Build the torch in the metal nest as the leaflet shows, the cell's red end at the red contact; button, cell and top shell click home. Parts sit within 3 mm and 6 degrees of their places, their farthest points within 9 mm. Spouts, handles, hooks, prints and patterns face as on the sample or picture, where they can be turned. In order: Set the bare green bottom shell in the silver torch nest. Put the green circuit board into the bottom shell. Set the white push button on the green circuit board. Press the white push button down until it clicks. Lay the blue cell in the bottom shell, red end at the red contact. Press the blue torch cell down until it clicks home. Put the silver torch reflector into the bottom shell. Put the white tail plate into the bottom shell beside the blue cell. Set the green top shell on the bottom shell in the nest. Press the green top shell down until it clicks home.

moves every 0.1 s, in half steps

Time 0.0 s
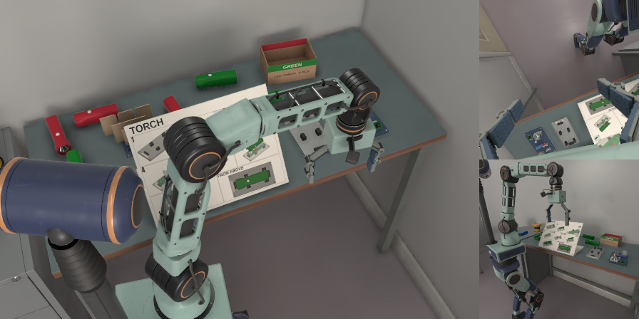C552 R557757433500600500402500479138e478682394

hold
B501499500
B503495500
B506490500
B509485500
B511481500
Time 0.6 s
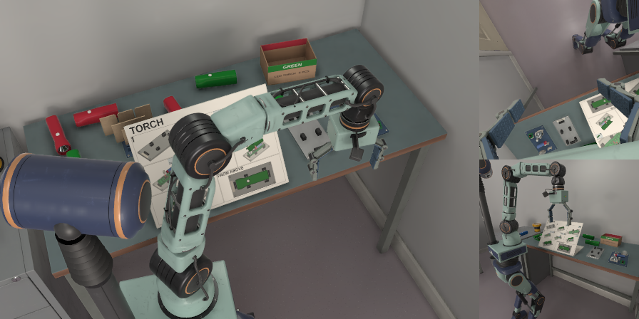C552 R559757435500600500402500479138e482682397

B514477500
B516473500
B518470500
B520468500
B521466499
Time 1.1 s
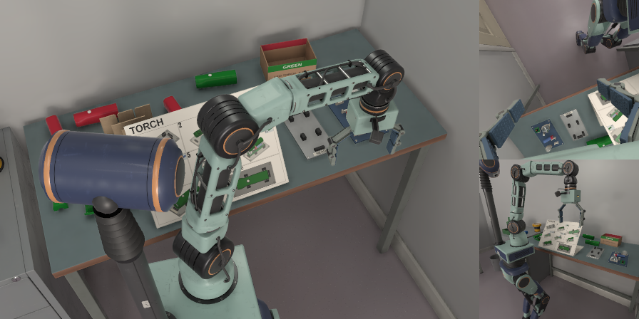C552 R572757448500600500402500479138e494682409

B522463499
B523462500
B523463500
B522463500
B522464500
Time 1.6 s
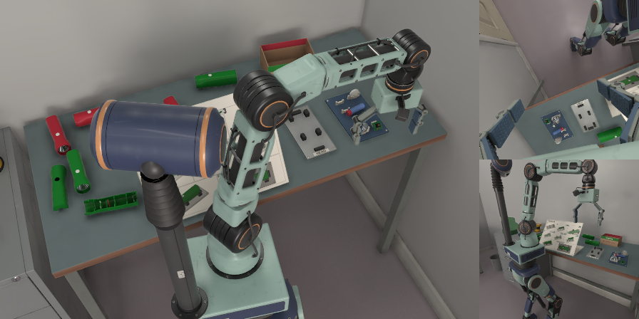C552 R589757464500600500402500479138e511682425

B521465500
B520467500
B517471500
B516474499
B514478499
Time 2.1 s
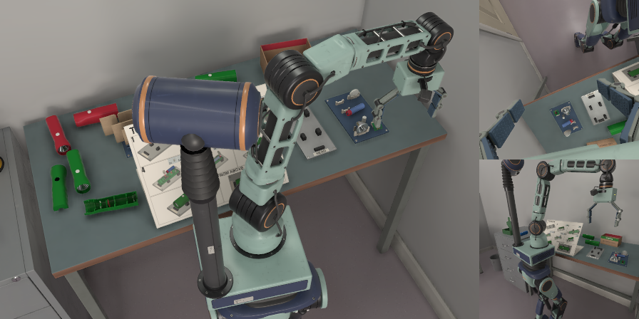C552 R604757477500600500402500480138e526682438

B511482500
B508486500
B505491500
B502496500
hold
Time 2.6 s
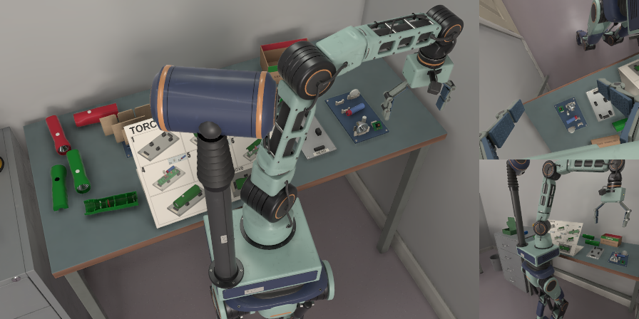C552 R610757483500600500402500480138e531682443

hold
hold
hold
R491500507500500500460
R476498519500500500460
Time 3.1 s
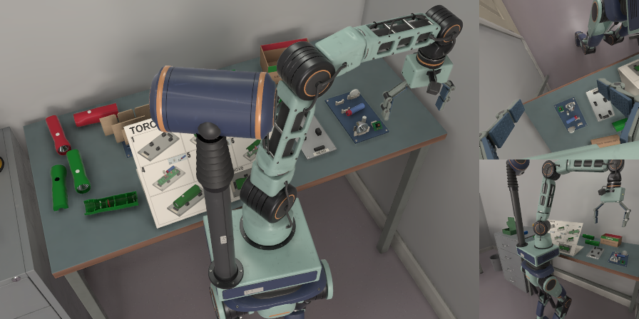C552 R609757483500600500402500480136e531682443

R452496538500500500460
R432494555500500500460
R414494567500500500460
R403494575500500500460
R399492575
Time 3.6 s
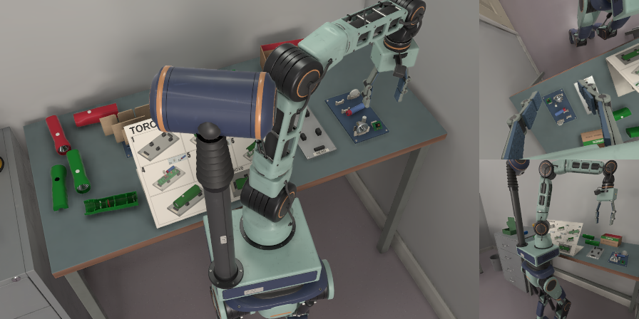C552 R590756498501600500402501480070e524680440

R394492574
R396494568500502502500
R393494564500506502500
R389494560500512502500
R384494559502516502500
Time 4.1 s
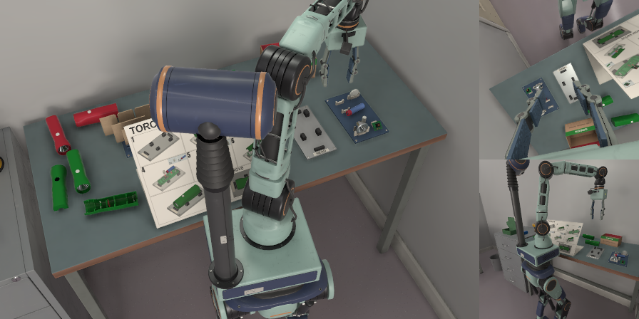C552 R561754517501600499401501484059e519680440

R382494553502520502500
R377494546500524502500
R377496536500526502500
R376496526500528502500
R373494516500532502500
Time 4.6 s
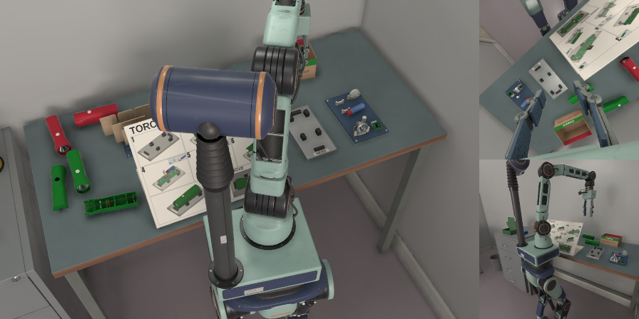C552 R529752528501600499400501506059e515680442

R372496506500534502500
R373496498502534502500
R371496488502536502500
R374496480500536502500
R373496472500538502500
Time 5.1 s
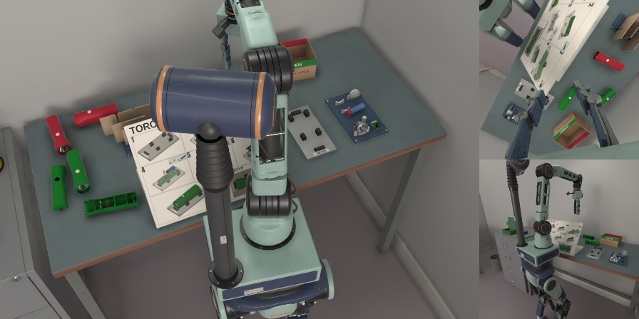C552 R497751528501600500406501535059e511680441

R375496465500538502500
R380496459500538502500
R381498452500538502500
R383498448500538502500
R382500444499538504500
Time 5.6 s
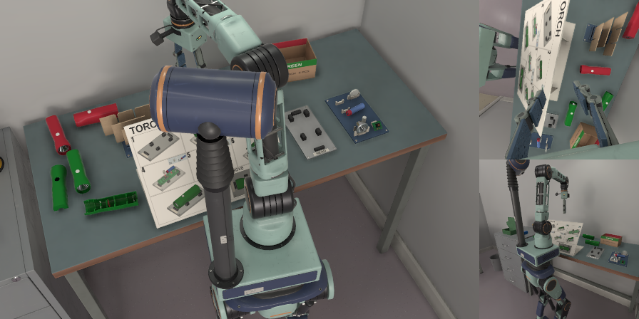C552 R461750516501600500426500568059e507680441

R388500442499538504500
R387504438500536502500
R387506436500534500500
R391512435498532502500
R395518435498530502500
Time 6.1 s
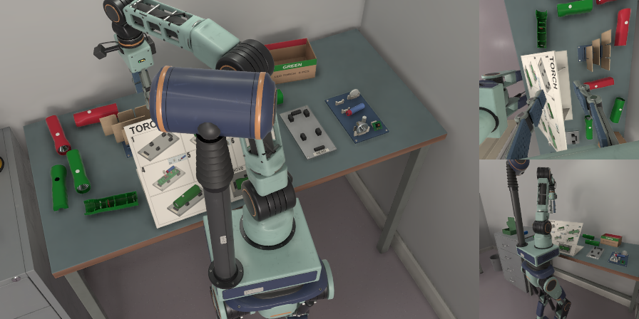C552 R430752499501600500452500588059e500681446

R398528430500528502500
R402540430500526502500
R413560430500524502500
R429578436498520502500e462516519
R451594444498516502500e470514516
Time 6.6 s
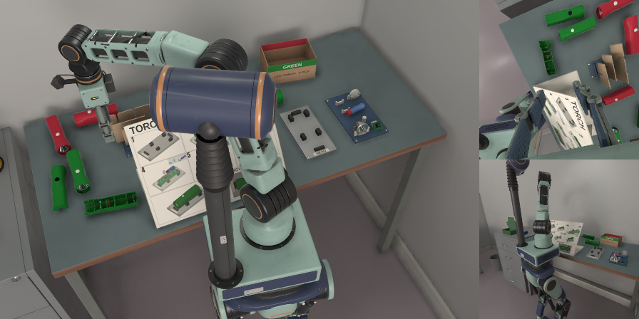C552 R406765481501600500473500596059e488686452

R468602456500512502500e473512511
R484610466
R490622471
R496628480
R500626484498500502500
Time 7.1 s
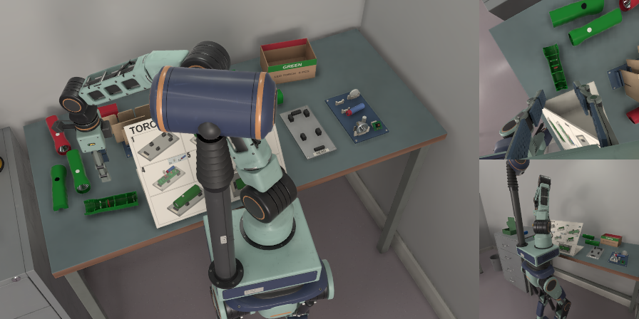C552 R400796472501600501478500598059e479690456

R501612490
R501594496
R500564498
R502538500
R500514502
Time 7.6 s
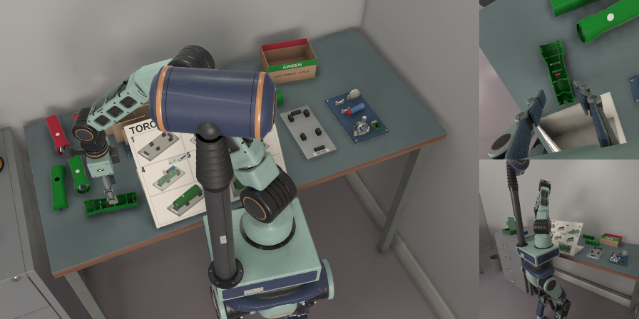C552 R400818470500600500478500598059e471696460

hold
R500500500
hold
R500500500
R500510504
R501524506
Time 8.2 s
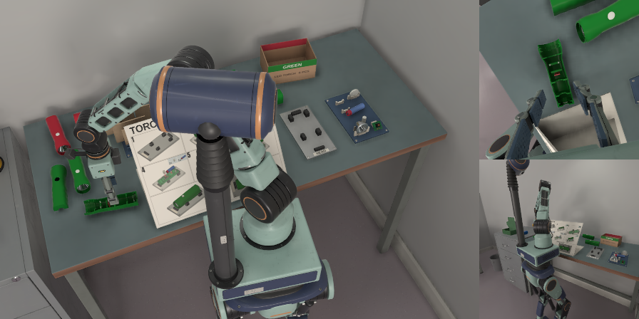C552 R401820471500600500478500598059e470696461

R501546506e476514499
R500558502e464518488
R500548498e470516488
R500530500e481510492
R500516502
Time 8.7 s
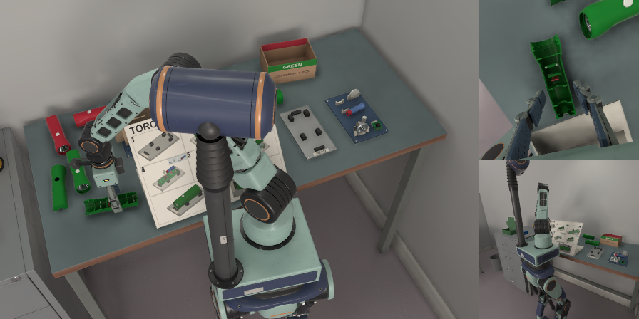C552 R401831471500600500478500598059e463700459

R500510500
hold
R500502500
hold
hold
R500500500500498500477
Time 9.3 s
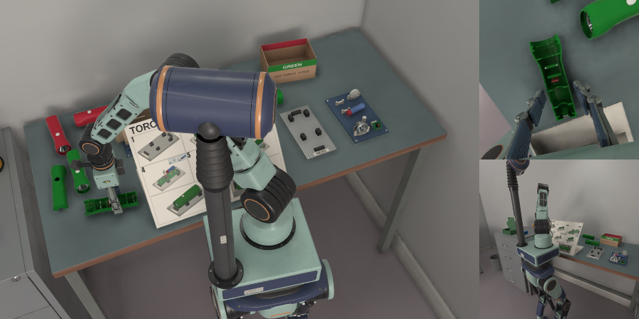C552 R401832471500600500478500598059e463701460

hold
hold
hold
hold
hold
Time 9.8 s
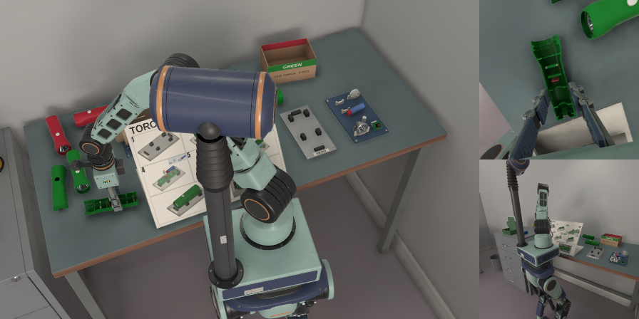C552 R401832471500600500477500597040e463701460

hold
R500500500500500500495
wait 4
R500488500
R500474500
R500448498
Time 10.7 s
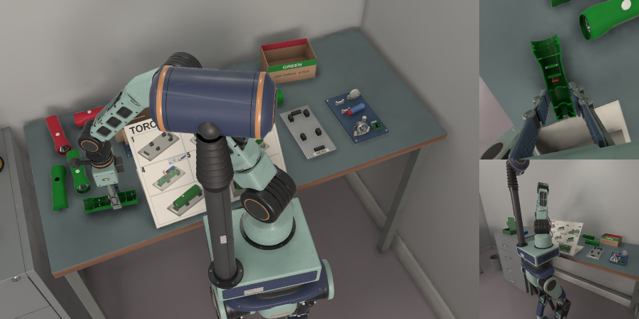C552 R401829471500600500477500597040e464700459

R497424494
R494394487
R494380481
R493372479
R496370480500500498500
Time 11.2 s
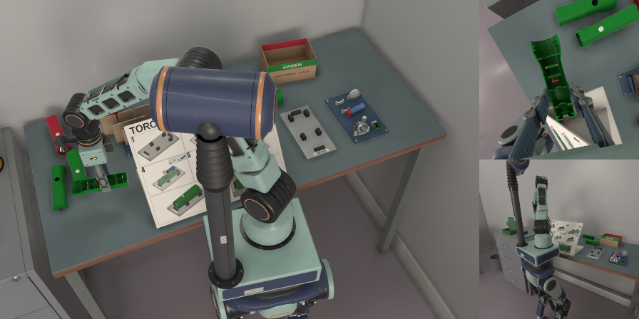C552 R399802468499600500477500597040e475690451

R502372486
R511378493500498498500
R530382512500492498500
R546394532500484498500
R565408554500476498500
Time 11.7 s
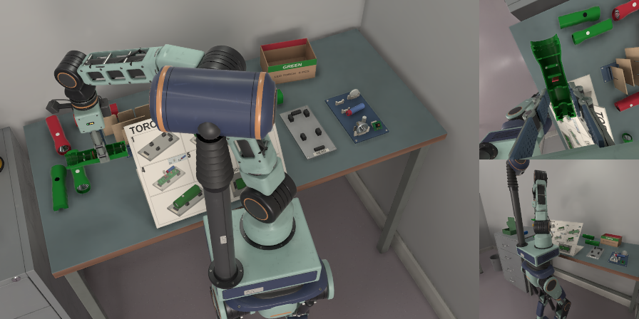C552 R407767470500600500469500595040e488683444

R579426569500472498500
R587444580500470498500
R589456584500468498500
R594466587502466498500
R594472587502462498500
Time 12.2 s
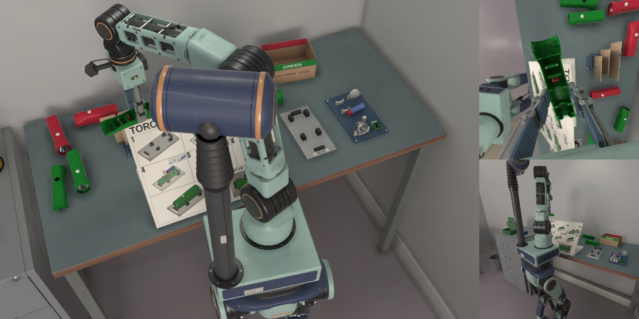C552 R428754489500600500445500584040e501680440

R596478587502460498500
R597482584502458498500
R603484582502456498500
R605486580500454498500
R606492575500454498500
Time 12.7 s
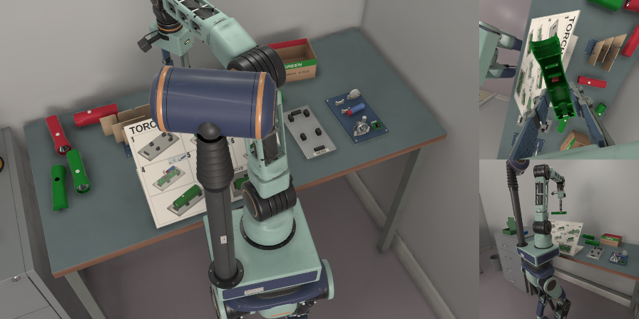C552 R458749513500600500415500552040e506679439

R610496573502454498500
R613498566502454500500
R614500560502456500500
R618504556502456498500
R619506551502458498500
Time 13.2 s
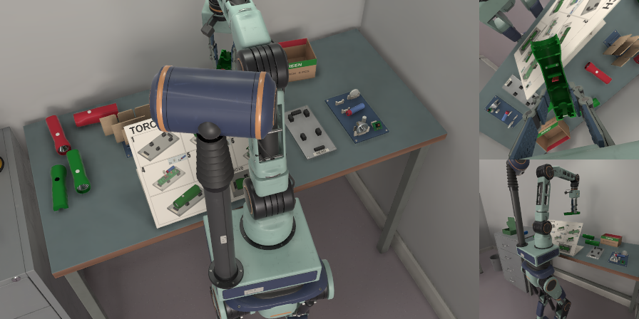C552 R487749529499600500402499517040e509680443

R623512545502458498500
R622518541500460498500
R624526537500462498500
R619536533502466498500
R612552528502470498500
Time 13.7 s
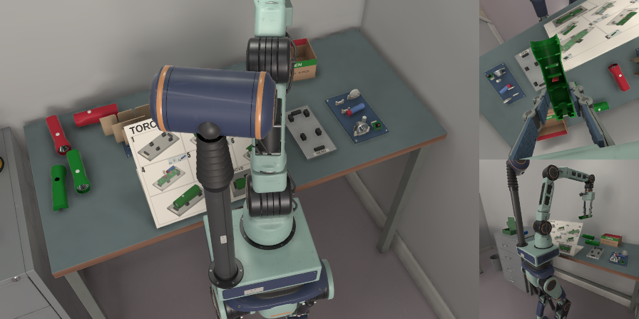C552 R520755539499600500402499482040e513681451

R604568523502472498500
R589586519502476498500
R572596515502480498500
R556604511
R541606509500496500500
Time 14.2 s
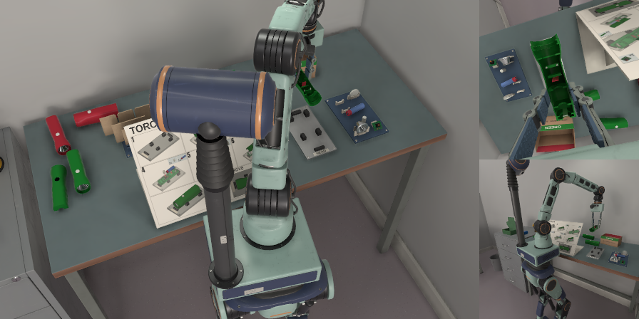C552 R544781544500600500407500463040e518685462

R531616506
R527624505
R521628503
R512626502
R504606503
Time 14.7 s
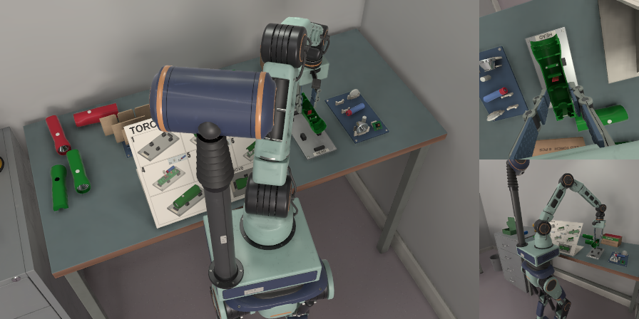C552 R550811545500600500407500463040e522693477

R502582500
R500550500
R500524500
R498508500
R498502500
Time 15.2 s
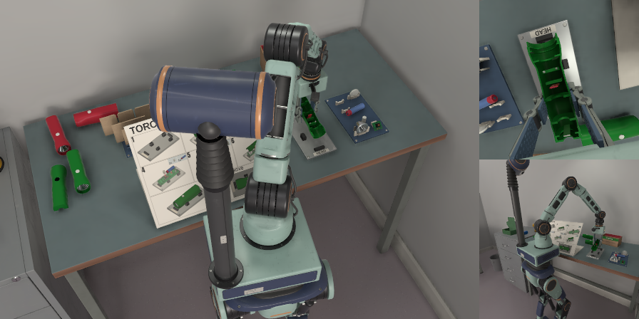C552 R550824545500600500407500463036e524697483

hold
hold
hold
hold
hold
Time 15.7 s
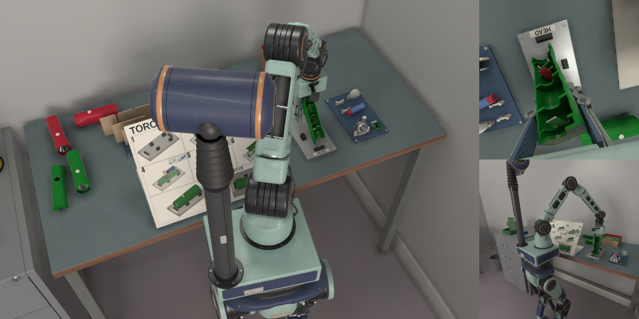C552 R550824545500600500407500463035e524697483

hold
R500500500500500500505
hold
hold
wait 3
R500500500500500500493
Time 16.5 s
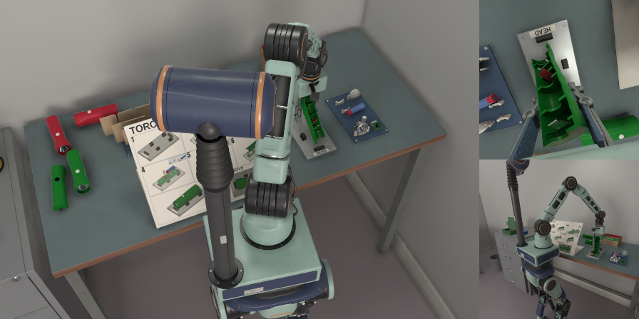C552 R550824545500600500407500463040e524697483

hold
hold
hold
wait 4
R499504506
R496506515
